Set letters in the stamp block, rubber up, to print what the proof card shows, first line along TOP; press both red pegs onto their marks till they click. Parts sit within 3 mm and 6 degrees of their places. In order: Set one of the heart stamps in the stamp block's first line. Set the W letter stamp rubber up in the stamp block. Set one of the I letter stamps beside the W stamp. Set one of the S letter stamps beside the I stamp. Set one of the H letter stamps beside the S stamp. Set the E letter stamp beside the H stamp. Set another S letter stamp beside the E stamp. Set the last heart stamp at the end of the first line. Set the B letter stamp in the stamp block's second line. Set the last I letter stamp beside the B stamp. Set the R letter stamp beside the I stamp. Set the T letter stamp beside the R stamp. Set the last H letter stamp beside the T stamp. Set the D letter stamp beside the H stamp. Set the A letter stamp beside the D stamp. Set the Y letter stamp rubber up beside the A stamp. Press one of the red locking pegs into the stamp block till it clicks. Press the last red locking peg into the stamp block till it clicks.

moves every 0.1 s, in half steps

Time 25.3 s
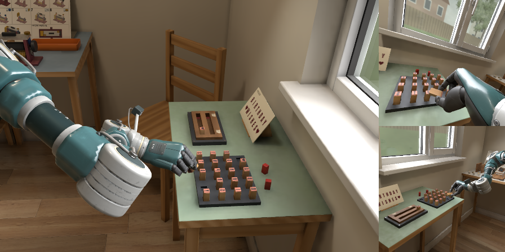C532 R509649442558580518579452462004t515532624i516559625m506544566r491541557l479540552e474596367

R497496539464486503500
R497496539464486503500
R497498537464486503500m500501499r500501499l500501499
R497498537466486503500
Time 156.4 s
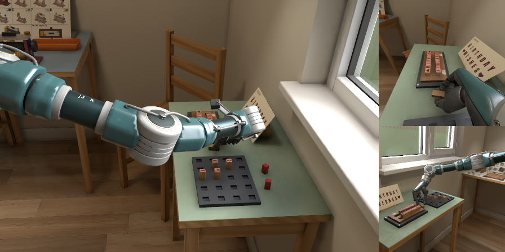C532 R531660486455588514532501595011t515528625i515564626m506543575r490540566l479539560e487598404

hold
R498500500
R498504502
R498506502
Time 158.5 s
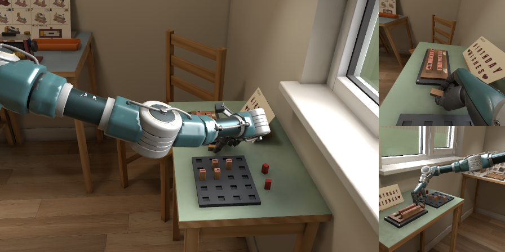C532 R532662486454588510522501598004t515533625i516560626m506543575r490540566l479539560e486600412

Rt501508497i501491497m500500497r500500497l500500497
R496496499t501509496i501491496
R496484499t501511497i502491497m500500497r500500497l501500497
R496472499499500496500m500500497r500500497l501501498
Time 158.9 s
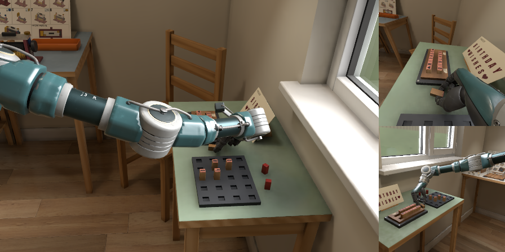C532 R531662486454588510522501598004t515533624i516559625m506544572r490540563l479540557e487599412

R496466501498500484500t501510498m500500497l501501498
R492468501494500471500i501491497m500500497r500500497l500500498
R488470500493500463500
R484474500492498461500m500500497r500501497l500500498
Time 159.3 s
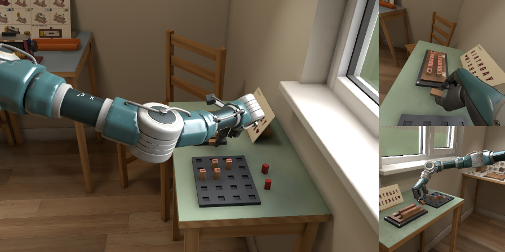C532 R531656486470595506522501598004t515533625i516559625m506544568r490540560l479540554e488595401

R482478501492498461500e501468453
R482482501492498461500m500500497r500501498l500501498e500468460
R480484499495500462500
R478488499495500462500m500500497r500501498l500501498
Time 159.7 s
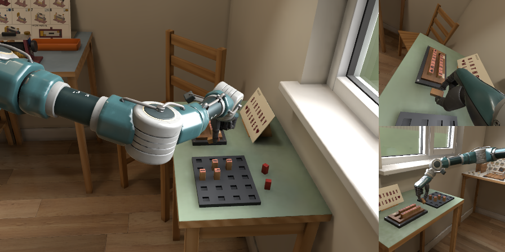C532 R529652486496600501521500598004t515533625i516559625m506544565r490541557l478541552e488588392

R475490497493500463500
R475492497490498461500
R476494499492498461500
R475498497492498461500
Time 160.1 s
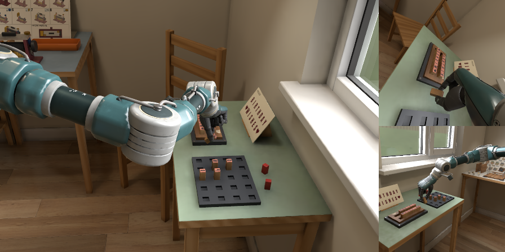C532 R526651485523597496520500598004t515533625i516559625m506544563r490542556l478541551e487586387

R475500497492500461500
R477500497492500461500
R477502497492500461500
R475502497492498461500
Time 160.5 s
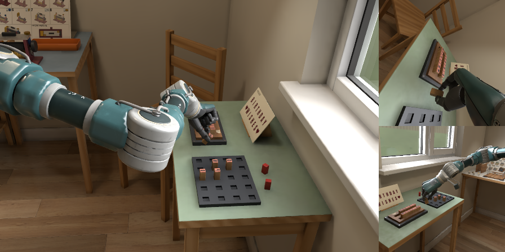C532 R523651484548587491520499598004t515533625i516559625m506544563r490542556l478541551e486588386

R476504499492498461500e497520508
R476506499492500461500e500518512
R478508499492500461500e498524516
R477510497490500461500
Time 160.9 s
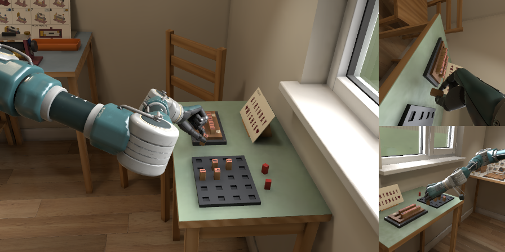C532 R519652484570570487519499598004t515533625i516559625m506544563r490542556l478541551e486593388

R479516497490500461500
R481522497493500463500
R488526500496500470500
R492524499497500482500
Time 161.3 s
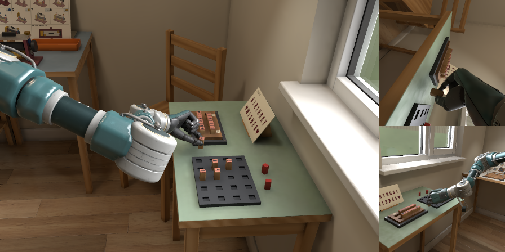C532 R517655483585550484519500598004t515533625i516559625m506544563r490542556l478541551e484600392

R496516501497500492500
hold
hold
hold
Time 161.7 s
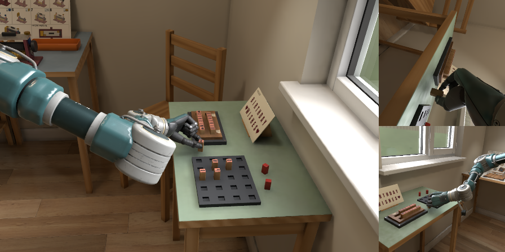C532 R517657483587547483519500598004t515533625i516559625m506544563r490542556l478541551e484602393

R492498497502484500500
R487496494502470500500
R484496488502462500500
R486496490502460500500
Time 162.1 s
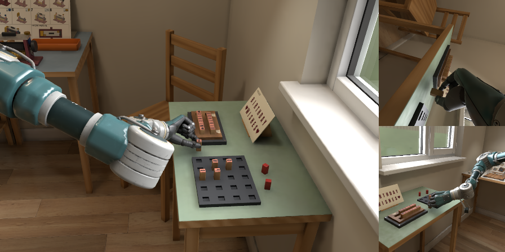C532 R515657482588547501499499600004t515533625i516559625m506544563r490542556l478541551e483598386

R487498492504460501500
R489500494504460501500
R489500492502460502500
R491500491502458500500
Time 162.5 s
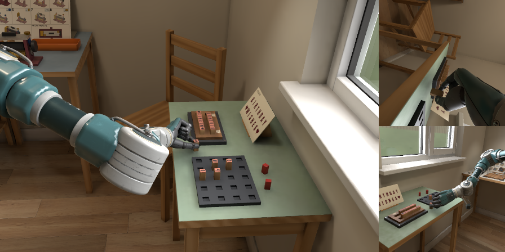C532 R513657482584548526471497596004t515533625i516559625m506544563r490542556l478541551e481593376

R491498491504458499500
R491500493504462501500
R491500495502470502500
R493500497500478502500
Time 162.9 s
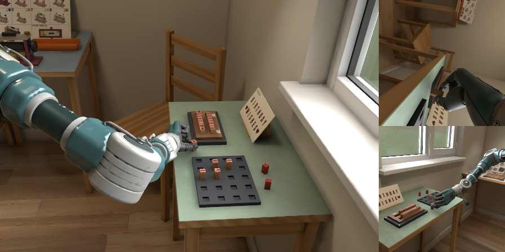C532 R511657481574547547449495586004t515533625i516559625m506544563r490542556l478541551e478592370

R496500499500484500500e492504489
R496498499502486500500
R494498499502486500500t502510497m500501500r499501500
R492502497500484500500
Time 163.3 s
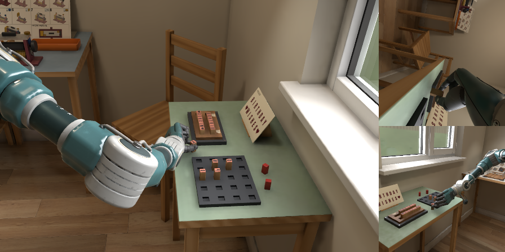C532 R511657481569547555441494580004t516533625i516559625m506545563r490542556l478541551e477592368

R488502498500478500500
R486502498500480500500
R490500497500488500500
R492500499
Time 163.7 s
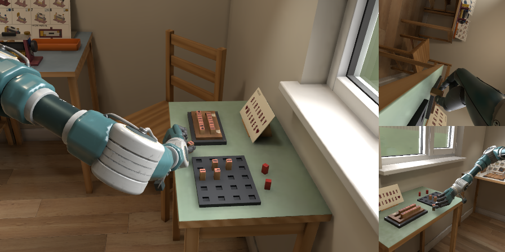C532 R509658481563547562432494573004t516533625i516560626m506545563r490543556l478541551e480587370

hold
hold
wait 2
R496502501
R496506501
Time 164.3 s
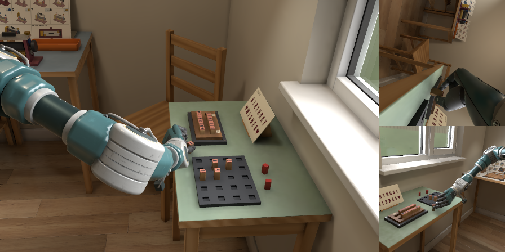C532 R509658481563547562432494573004t516533625i516560626m506545563r490543556l478541551e480587370

R496506501
R498504500
R498504500
R496504501
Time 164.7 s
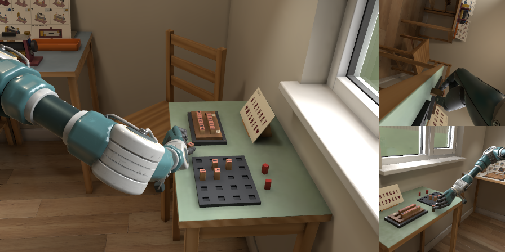C532 R509659481563547562432494573004t515534624i516560626m506545563r490543556l478541551e480588371

R496498501
hold
hold
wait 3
Rt501506499i501494499
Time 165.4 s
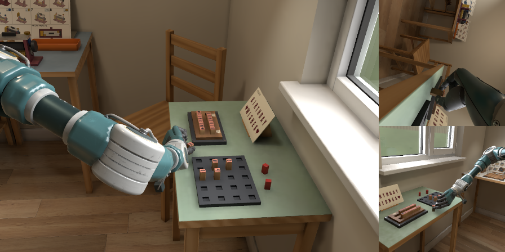C532 R509659481563547562432494573004t516534624i516560626m506545563r490543556l478541551e480588371

Rt500501500i500499500
Rt500499500i500501500
Rt500498500
Ri500502499
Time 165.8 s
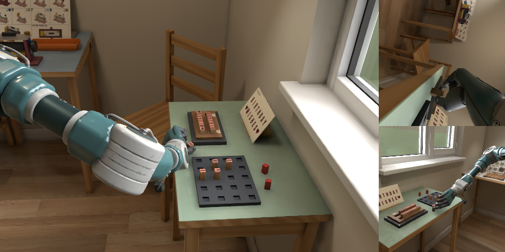C532 R509659481563547562432494573006t516532625i516561626m506545563r490543556l478541551e480588371

Rt500498500i499503500
Rt500497500i499504500
Rm500500502r500498502l500499502
Ri500501500m500500504r501497504l501498505
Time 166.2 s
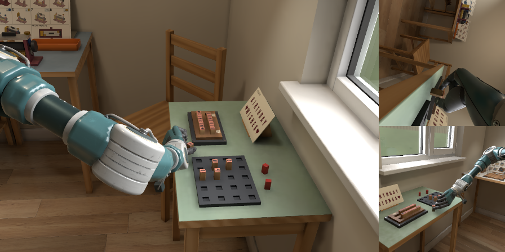C532 R509659481563547562432494573011t515529625i515565626m506545563r490542556l478541551e480588371

Rm500499505r500498506l500499504
R498494500m500499508
R498480500l500500502
R498470500500504502500m500500505r500500502
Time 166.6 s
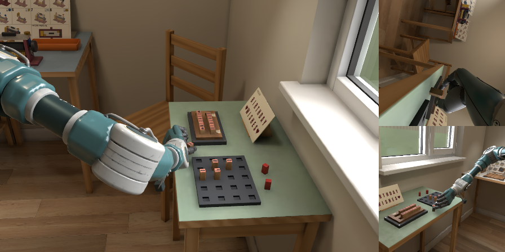C532 R509658481563547562432494573011t515529625i515566626m506543572r490540562l478540556e480587370

R496468501501510504500r500500502
R494474501499514506500r500500502l501500502
R496482501499514506500m500500501r500500502
R496490503501512504500r500500502l500500502
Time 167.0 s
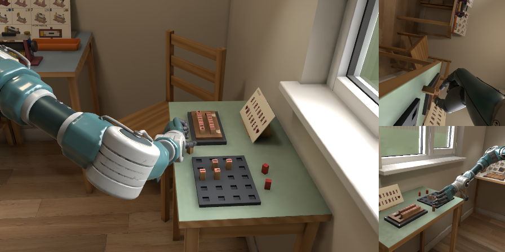C532 R509653481566550557439492578011t515529625i515566626m506544574r490540565l479540558e478587367

R496492503501512504500
R494494503501512504500
R492490503501510504500l501499501
R491490505499510504500
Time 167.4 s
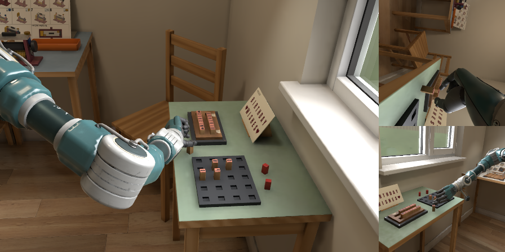C532 R509652480568552552445490583011t515529625i515565626m506543574r490540566l478539559e476590366

R495488507499518506500
R495488507499526510500
R497488505498532514500
R497492505498534516500
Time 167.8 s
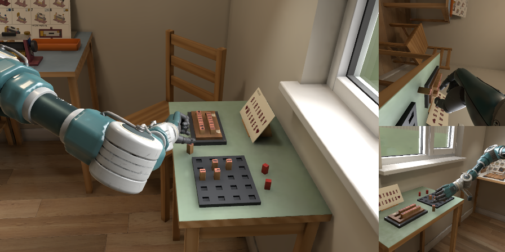C532 R509650481572557540460487591011t515529625i515565626m506543574r490540566l479539560e479585369

R497496505498536516500
R497498505498536514500
R497496505498536514500
R499496504498536514500
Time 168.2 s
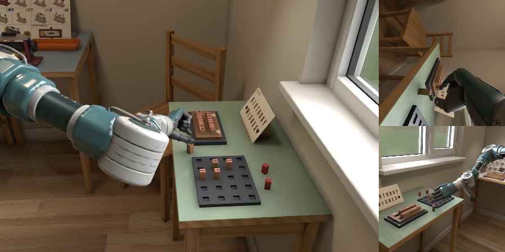C532 R509650481573565521485485598011t515529625i515565626m506543574r490540566l479539560e482585374

R499496504498536516500
R499496506498536516500
R499496506500538516500
R501496506500538514500
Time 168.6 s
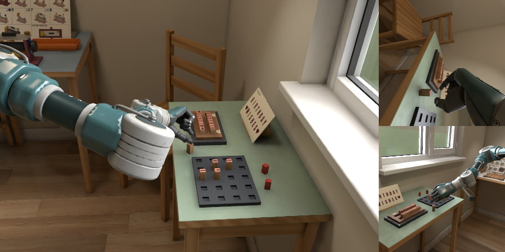C532 R509650481568574502513485598011t515529625i515565626m506543574r490540566l479539560e484588380

R501496504498536514500
R501496504498536514500
R501496504498536516500
R501496504498536516500
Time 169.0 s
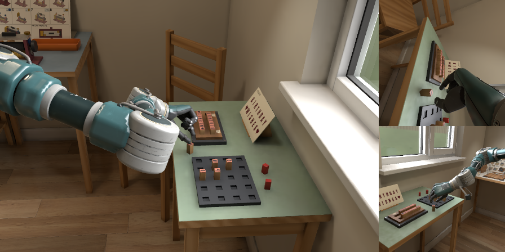C532 R509650481557581486538489592011t515529625i515565626m506543574r490540566l479539560e486590388

R503496504498536514500
R501498504498536514500
R501498504498538516500
R503496504498538516500
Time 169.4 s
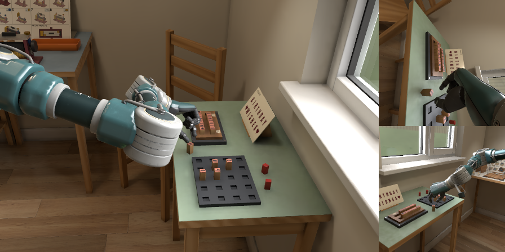C532 R509650482542586472561495579011t515529625i515565626m506543574r490540566l479539560e488592396

R503498504502536512500e505502536
R500498502505536507500
R500498500510536503500
R500498500512538500500
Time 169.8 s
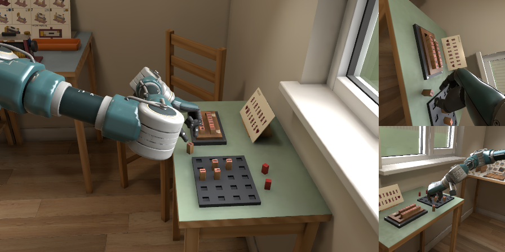C532 R509650482528590466580498560011t515529625i515565626m506543574r490540566l479539560e488594402

R500498500512538500500
R500498500512538500500e501504522
R500498500514536500500
R500496500514536498500
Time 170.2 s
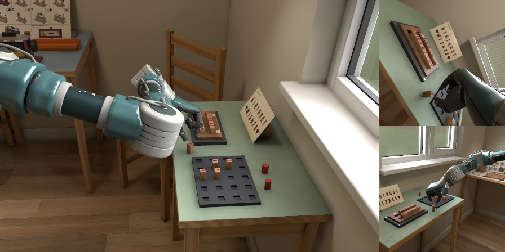C532 R509650482519593469593493537011t515529625i515565626m506543574r490540566l479539560e488595406

R500498498512536498500
R500498500512538500500
R500498500512538500500e499508518
R498498500514538500500
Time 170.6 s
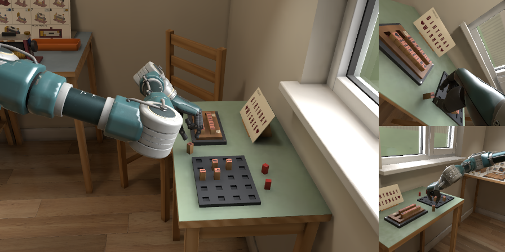C532 R509650482512596473599491510011t515529625i515565626m506543574r490540566l479539560e487598410

R500498498514536498500
R500498498512536500500
R500498498512538500500
R498498498512538500500
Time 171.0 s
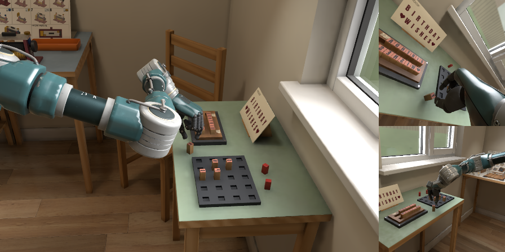C532 R509650482505598480598491484011t515529625i515565626m506543574r490540566l479539560e486601413

R498498498512538498500
R498498498512536498500
R500500498514536500500e495508511
R498502498514536500500e500498512
